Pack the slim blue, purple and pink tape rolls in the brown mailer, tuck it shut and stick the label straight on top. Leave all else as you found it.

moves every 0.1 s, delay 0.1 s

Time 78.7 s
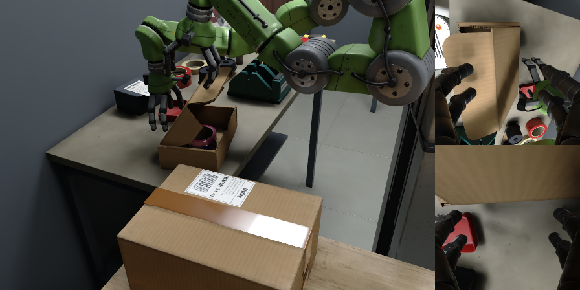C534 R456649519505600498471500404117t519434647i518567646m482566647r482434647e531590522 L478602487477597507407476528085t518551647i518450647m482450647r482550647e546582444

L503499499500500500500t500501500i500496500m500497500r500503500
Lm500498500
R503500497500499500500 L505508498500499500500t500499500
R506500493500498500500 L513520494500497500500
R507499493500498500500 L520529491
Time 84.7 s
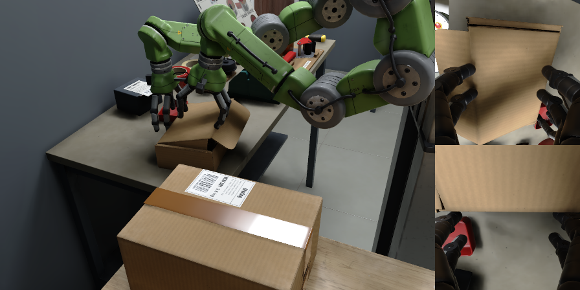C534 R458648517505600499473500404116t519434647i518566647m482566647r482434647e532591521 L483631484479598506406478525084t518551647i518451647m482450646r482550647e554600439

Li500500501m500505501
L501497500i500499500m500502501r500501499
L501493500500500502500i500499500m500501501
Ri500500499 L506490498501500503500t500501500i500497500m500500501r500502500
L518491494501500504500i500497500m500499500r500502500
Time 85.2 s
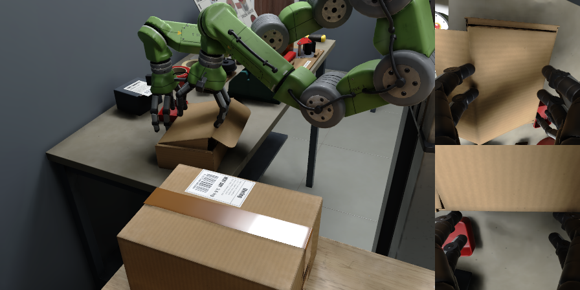C534 R458648517505600498473500404116t519434647i518566647m482566647r482434647e532591521 L484628484477597506406476525085t518551647i518450647m482452647r482551646e555600438

L530497491501500505500t500502500i500496500m500496500r500503500
L535504489502500506500t500502500m500495500
L534510489502500506500m500496500r500501500
Ri500500501 L529515491502500505500m500497499
L521519493501500505500
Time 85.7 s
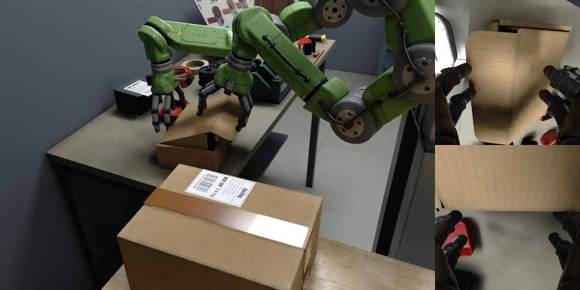C534 R458648516505600499473500404116t519434647i518566646m482566647r482434647e532591521 L498630480467594509409466525091t518553647i518447647m482448647r482553647e568604429

L511521497501500504500
L504517499501500503500
L502509500
hold
L501501500
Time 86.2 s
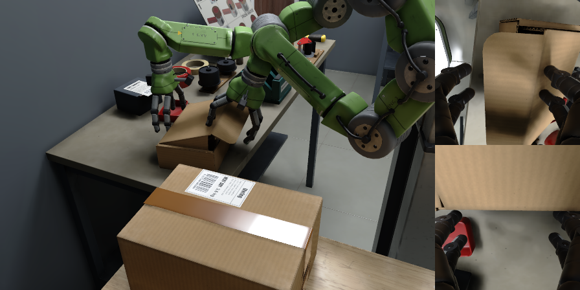C534 R458648516505600498474500404116t519434647i518566647m482566647r482434647e532591521 L502638479462592510411461524092t518554647i518446647m482446646r482554647e576608421

hold
L498499501500500498500t500499500
L491498503498500495500
L485497505497500492500
L482496506498500492500
L483496506499500494500
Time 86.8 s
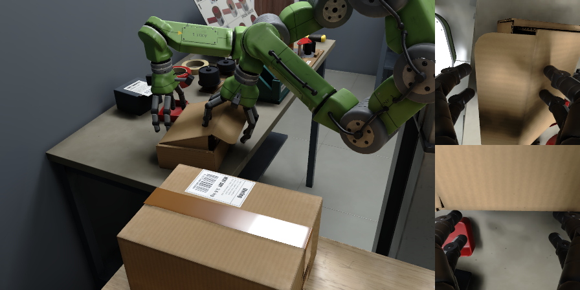C534 R458648516505600499474500404116t519434647i518566647m482566647r482434647e532591521 L499637480468594508409467525091t518553647i518446647m482446646r482554647e571607426

L485496505
L486497505499500500500i500502500m500504501
L485500505i500501500m500504501r500499500
L484503505t500494501i500509501m500511502r500492501
Ri500501499 L484505505500500499500t500488500i500518501m500520501r500483500
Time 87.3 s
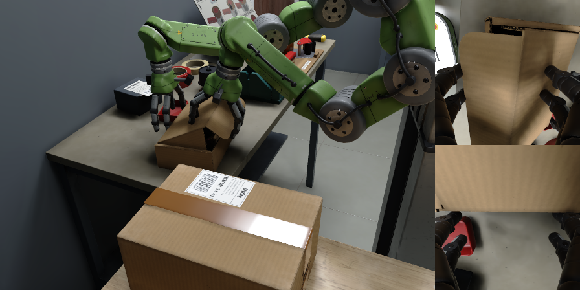C534 R458648517505600499473500404115t519434647i518565647m482566647r482434647e532591521 L490636483473596507407472525097t518555646i518442646m482440646r482554646e563605433

L484506505499500497500t500481500i500529500m500531500r500473499
L484509505498500494500t500476499i500535498m500537498r500468497
L486512504497500492500t500482500i500524499m500526499r500476499
Lt500491501i500509500m500512500r500487502
Ri500501500 L500512499t500497500i500501499m500504499r500492501
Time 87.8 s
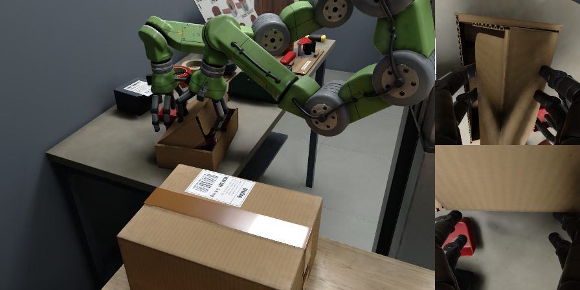C534 R458648517505600499472500404116t519434647i518566646m482566647r482434647e532591521 L481636485474596507407473525064t518543646i518463647m482461647r482540645e555604438

Lt500501500i500496500m500498500r500501502
Lt500501500i500496500m500498500r500502501
Lt500501500i500496500m500498500r500503501
Lt500502500i500496499m500498499r500503500
Lt500502500
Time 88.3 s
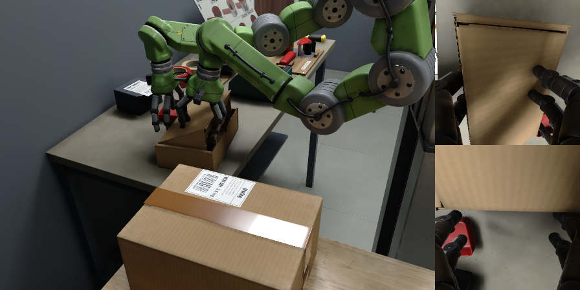C534 R458648517505600499473500404116t519434647i518566647m482566647r482434647e532591521 L481638485478597506406477526064t518539646i518459647m482458647r482538646e554604439

Lt500502501i500498500m500500499r500502501
Lt500502500i500499500m500501500r500502501
Li500499500
Lt500501500m500502501r500501500
Lm500502500r500501500
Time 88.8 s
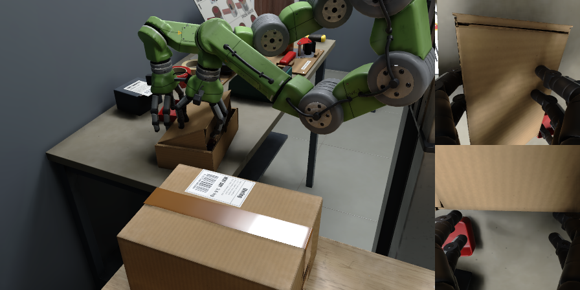C534 R458648517505600499473500404116t519434647i518566647m482566647r482434647e532591521 L481638485479598506406478526072t518543646i518455647m482453646r482541647e553603439

Ri500502500
Lm500502500
L501501500500500499500i500501500m500501500
L501501500500500498500i500501500m500500501
L501502500499500497500t500501500i500499500m500499500r500501500
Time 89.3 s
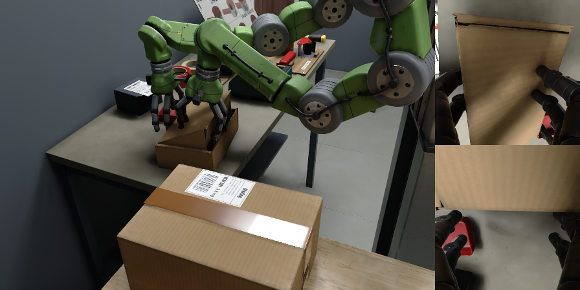C534 R458648517505600498473500404116t519434647i518566647m482566647r482434647e532591521 L481639485480598506406479526074t518543647i518453646m482452646r482542646e553603439

L501502500499500497500t500502500i500498500m500499500r500502500
L501503500499500496500t500503500i500498500m500499500r500503500
L502503500499500496500t500504500i500498500m500498500r500503500
L502503499498500496500t500511500i500492500m500493500r500512500
L502503499t500513500i500490500m500491500r500514500
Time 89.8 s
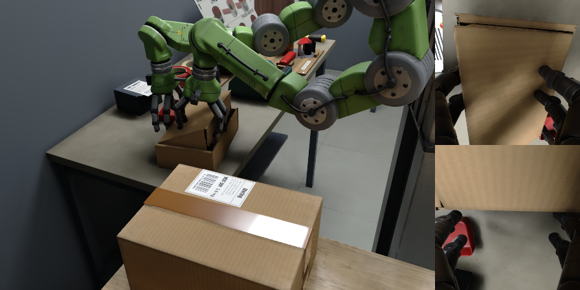C534 R458648517505600498473500404116t519434647i518566647m482566647r482434647e532591521 L481639485485599505405485526083t518548646i518448646m482446646r482546646e551602441

L502503500499500497500t500512500i500491500m500492500r500514500
L502502500499499497500t500507499m500495500
L502501500499499497500r500499500
Ri500501499 Lt500500499i500503500m500501500r500496500
L502501499500500498500t500496500i500505500m500505500r500499500
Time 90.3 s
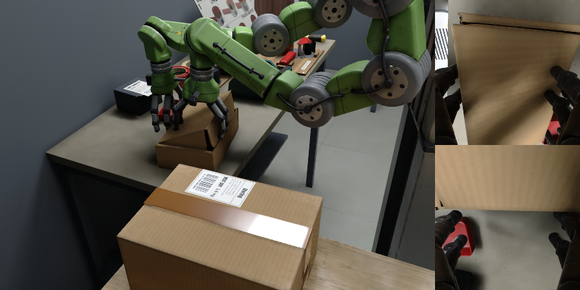C534 R458648516505600498473500404117t519434647i518567647m482566647r482434647e532591521 L482640485490599503404490526108t518562646i518438646m482436646r482560646e549601442

Lt500497501i500505500m500506500
L502501499499500498500t500497502i500504501m500503501r500495501
L502502499t500484503i500521502m500521503r500476502
L502502499499500498500t500471501i500538499m500538500r500459498
L504503499499500497500t500470500i500539497m500539498r500458497
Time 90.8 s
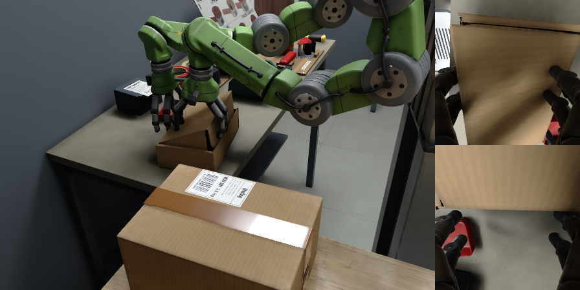C534 R458648516505600498473500404117t519434647i518567646m482566647r482434647e532591521 L482640485492600502404492526094t518557647i518447648m482445648r482556647e548600442

Ri500499500 L506505498498500496500t500481499i500524498m500525498r500470498
L507509497498500494500t500497500i500497501m500499501r500490501
Lt500509500i500475501m500478501r500508501
L506510498t500512499i500471499m500474499r500512499
Lt500513499i500475497m500477497r500514499
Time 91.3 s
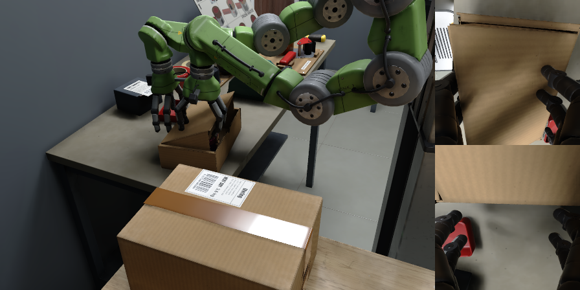C534 R458648516505600498474500404116t519434647i518566646m482566647r482434647e532591521 L483639485493600503404493526083t518552648i518454649m482452649r482551647e549599442

Lt500510499i500483497m500485497r500511499
Lt500506499i500492498r500507499
Lt500502499i500501500m500501500
Li500505501m500504501
R501496501500502500500 L502502497499502497500t500501499i500503501m500504501r500502500
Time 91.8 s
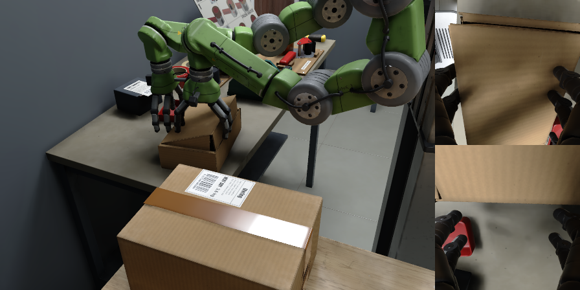C534 R458648517505600498474500404116t519434647i518566646m482566647r482434647e532591521 L484641484496600501404496526114t518565646i518435646m482435646r482565646e548599442

R501492502500504500500 L502504495498505494500t500502500i500500501m500501501
R501484504500504500500 L505506494497505493500t500503500i500497500m500498500r500502501
R501476505500503500500 L508508495497502492500t500501501m500498500
R501470506 L509509496496500491500t500502501i500497500m500496500r500500502
R502469506 L509510496496500491500t500499502m500497500r500497502
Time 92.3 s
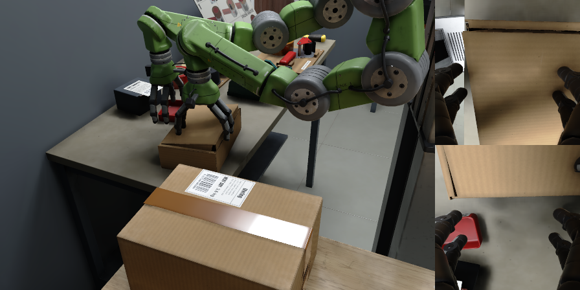C534 R458640518504600498468500405116t519434647i518566646m482566647r482434647e532589521 L486641483504600499405505531121t518572644i518435646m482435646r482573645e546597443

R502473505 L508511496497500492500i500498500r500494503
R501479504 Lt501493503r500489504
R501488502 Lt501490504r500487505
Lt500488504i500505501m500505501
L504511498497500494500t500482505i500515503m500515503r500479506
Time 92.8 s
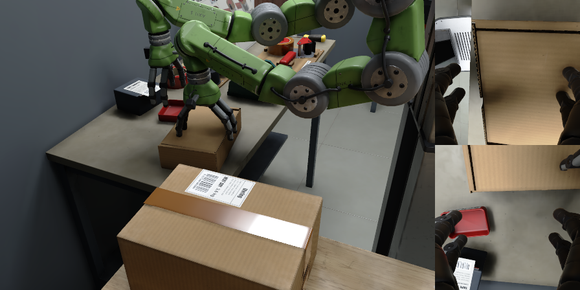C534 R459630521505600498468500405116t519434647i518566646m482566647r482434647e531584522 L487642482508600498405508531126t518577644i518433646m482433646r482577644e545596443

Lt500475505i500526503m500526503r500468507
L506511497t500471506i500530502m500530502r500461507
Lt500476504i500518501m500518501r500467505
R501499500t500501500i500498501m500498500r500502500 L507512496t500489502i500498501m500498501r500480503
R505497502501497501500t500503501i500493502m500494502r500506502 L507503496499500496500t500499500i500484500m500484500r500492501
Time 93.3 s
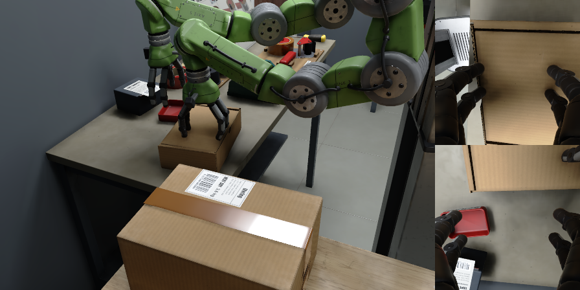C534 R459630521505600498468500405116t519434647i518566646m482566647r482434647e531584522 L486641482507600498405508532079t518556649i518462650m482462650r482561648e545595443

R511494505501494502500t500501500i500498500m500499500r500501500e504503500 L507490497500500501500t500503500i500482499m500482499r500495501e507491496
R518490509502490503500t500503501i500497501m500497501r500503501 L500479503502500508500t500505499i500487498m500487498r500498500
R524487512503487505500t500513502i500480502m500480502r500520502 L492473511505500513500i500492498m500492498r500503499
R528488514503485505500t500502499i500497499m500498499r500502499 L488481514506500514500t500503498i500493497m500493497r500505497
R527487515503485505500t500501499i500499499m500499499r500501499 L486488516505501513500t500499499i500497498m500498498r500502498
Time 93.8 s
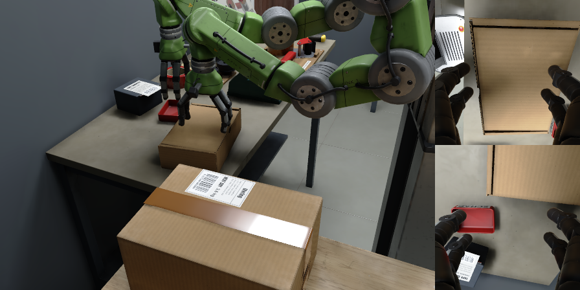C534 R466626525498600502484501401095t519443649i518554649m482554649r482446649e539587523 L485633485493600503405493531101t518560648i518443649m482443649r482558649e549595441

R526488515504485504500t500498498i500504498m500503498r500497498 L485494517504501512500t500498499
R525489514504485504500t500502499i500499499r500502499 L484495517505500513500t500495499m500499499r500500499
R525489514504485504500t500505499i500496499m500497499 L484495516506500513500t500497500i500501500m500501500r500499500
R526488514503485504500t500507500i500495500m500496500r500504500 L485495515506501513500t500489500i500515501m500515501r500485501
R527487514503485504500i500495500m500496500r500504500 L486495515505501513500t500498500i500503500m500504500r500496500
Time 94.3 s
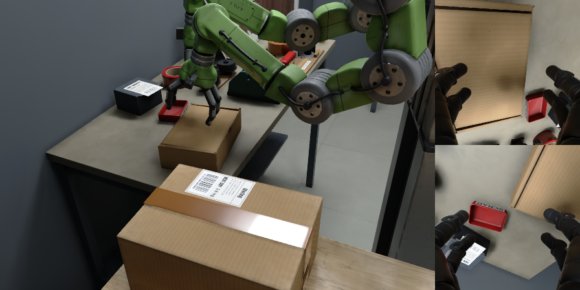C534 R479619534488599506511507401093t519445646i518553646m482554647r482446647e555590525 L475630493471595510410469531099t518556647i518441647m482441647r482558647e550599443

R526488514504485504500t500505500i500495500m500495500r500505500 L486496516505501513500t500499500i500503500m500504500r500496500
R526488514504485504500t500502500i500495500m500495500r500504500 L485495516506500513500t500501500i500501499m500500499r500500499
R525488514503485504500t500503500i500495500m500495500r500505500 L485496515506500513500m500504499r500497499
R522490512503487504500i500496500m500495500r500505500 L485496515506501513500t500497500r500496500
R517493509502490503500t500503500m500496500 L484496516506501513500t500495500i500504500m500505500r500495500
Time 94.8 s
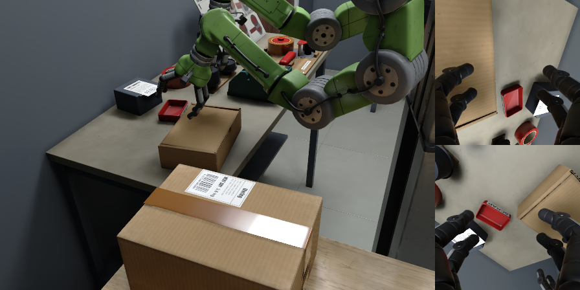C534 R491613542477597506537514408080t519451646i518546646m482548647r482452647e570591527 L466628502450585518420447528087t518552647i518449647m482450646r482550646e551604444

R510496505501495501500t500503500r500503500 L484496516505501513500i500505500m500505500r500495500
R504498502501498500500t500504500 L485496515505500513500t500495500m500505500r500495500
Rt500504500i500492500m500492500r500508500 L485496515506500513500i500505500m500505500r500495500
Rt499500500i500499500m500499500r500501500 L485496515506501513500t500496500i500505500m500505500r500495500
Rt500501500i500501500r500499500 L485495516506501513500t500492500i500505500m500505500r500495500
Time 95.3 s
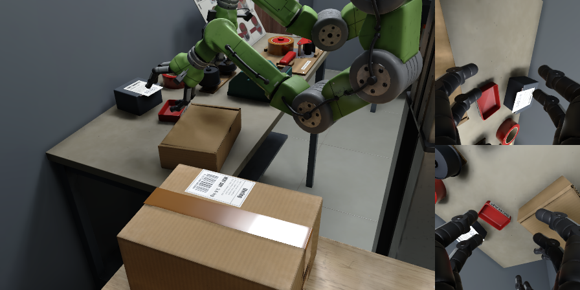C534 R494612544475597506543517411069t519456646i518541646m482541647r482459647e575592527 L455625511431568526436427523074t518546647i518456647m482458646r482543647e551607445

L485495515505501513500t500496500i500505500m500505500r500495500
Rm500502500 L487496513504500512500t500496500i500505500r500496500
L490497510504500509500t500496500i500506500m500506500r500494500
L495498505t500485497i500520496m500520496r500480496
L499499501501501502500t500498500i500501500m500501500r500499500
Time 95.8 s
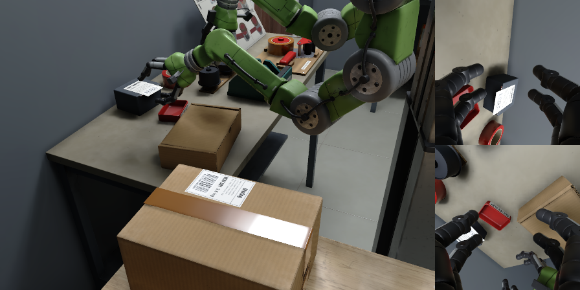C534 R494612544475597506543517411072t519456646i518544646m482544647r482456647e574592527 L448623518421554530449416519059t518538647i518463647m482464646r482536646e551609446

Lr500504500
Lt500506501m500490502r500510502
hold
hold
B500501497
B500504485
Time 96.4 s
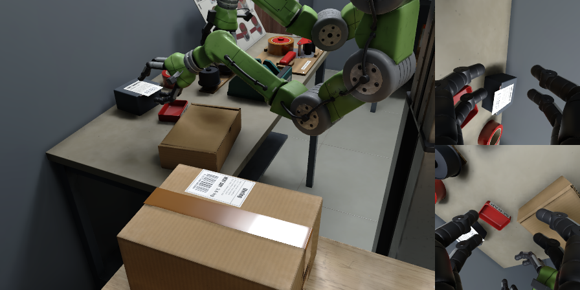C534 R494612544475597506543517411072t519456646i518544646m482544647r482456647e574592527 L448623518421553530450415519058t518537647i518463647m482464647r482537647e551609446

B500509467
R501499498 B500513451
B500516442
B500516441
B500514447
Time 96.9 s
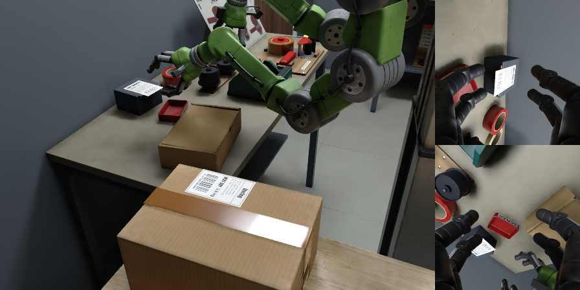C534 R504612552476597509531517406072t519456646i518544646m482544647r482456647e581592525 L454623532426553540453415525058t518537647i518463647m482464647r482537647e547609448

B500510462
B500505480
hold
hold
hold
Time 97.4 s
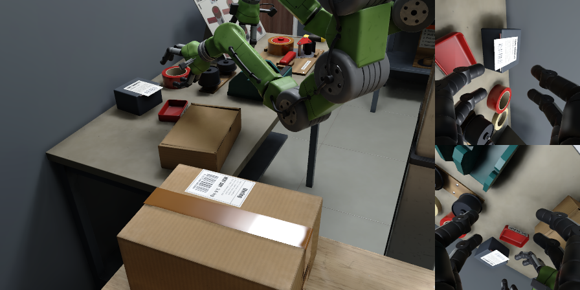C534 R512612559477597512520517403072t519456646i518544646m482544647r482456647e586592523 L461623544431553549456415531058t518537647i518463647m482464647r482537647e544609450

hold
hold
hold
hold
hold
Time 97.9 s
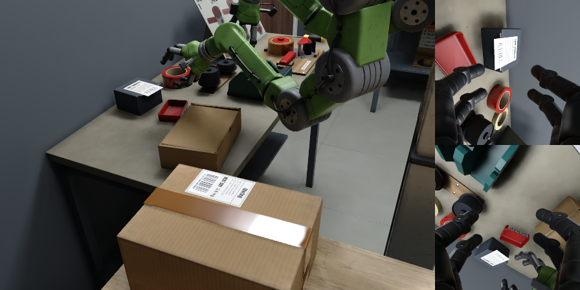C534 R513611559477597512520517403072t519456646i518544646m482544647r482456647e586592523 L461623545431553549456415531058t518537647i518463647m482464647r482537647e544609450

hold
L497505502501500501500t500498500i500502500m500502500r500498500
L493511504t500492499i500511498m500511498r500489498
L488518507502500502500t500495500i500505500m500504500r500496500
L484522509503500503500t500490498i500514497m500514497r500486497
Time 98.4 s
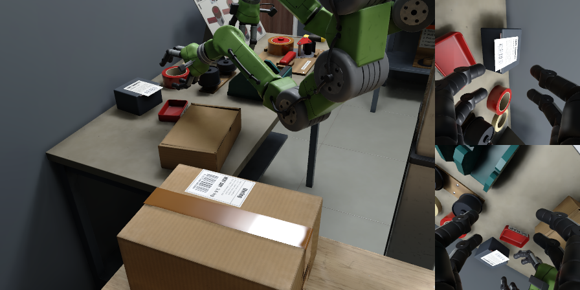C534 R513612559477597512520517403072t519456646i518544646m482544647r482456647e586592523 L460625546430552549457415530053t518535646i518466646m482466646r482534647e543609451

L484525510503500504500t500499501i500500501m500500501r500499501
L484525511502500504500t500495499i500507499m500507499r500493499
L483525511502500503500t500485496i500520494m500520494r500480494
L482523512503500503500t500496501i500502501m500502501r500498501
L481517513t500496500i500506499m500506499r500493499
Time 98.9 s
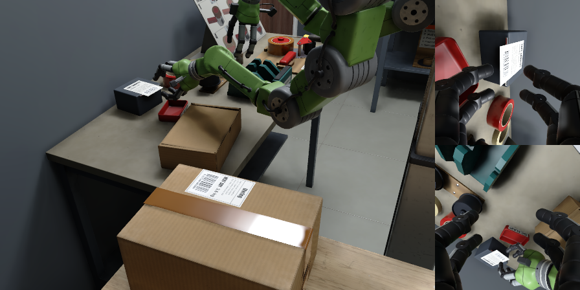C534 R513612559477597512520517403072t519456646i518544646m482544647r482456647e586592523 L450638551427546550462411527030t518524645i518478645m482478645r482522645e539609455

L482510513t500496499i500506499m500505499r500495499
L485505511t500495499i500506499m500506499r500494499
L489503507t500501500i500497501m500497501r500503501
L495500503t500507502i500489503m500490503r500511503
L499499500t500507502m500490503
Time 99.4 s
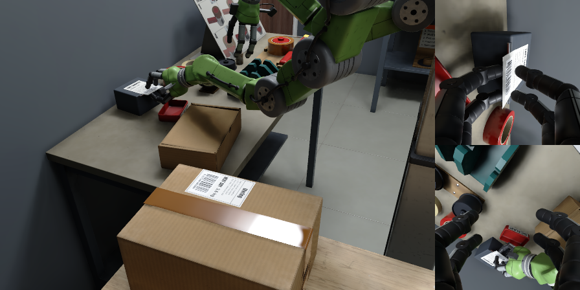C534 R513612559477597512520517403072t519456646i518544646m482544647r482456647e586592523 L441644557426544551464410525014t518517644i518487644m482486644r482513644e532606463

Lr500507502
Lt500499501i500501501m500501501r500498501
Lt500496500i500504500m500504500
Lt500495500i500504500m500505500r500495500
Lt500495500i500504500m500505500r500495500
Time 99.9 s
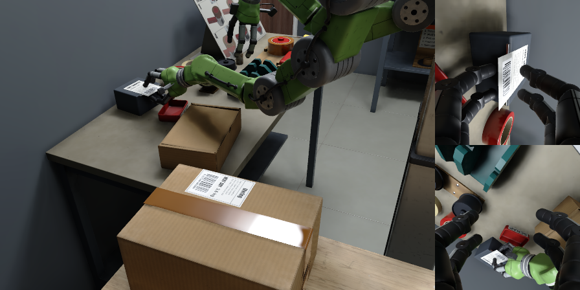C534 R513612559477597512520517403072t519456646i518544646m482544647r482456647e586592523 L441644558426544551464410525027t518522647i518479646m482479647r482521647e532605463

Lt500496500i500504500m500505500r500495500
Lt500495500i500504500m500505500r500495500
Lt500495500i500504500m500505500r500495500
Lt500495500i500504500m500505500r500495500
Lt500495500i500504500m500505500r500495500
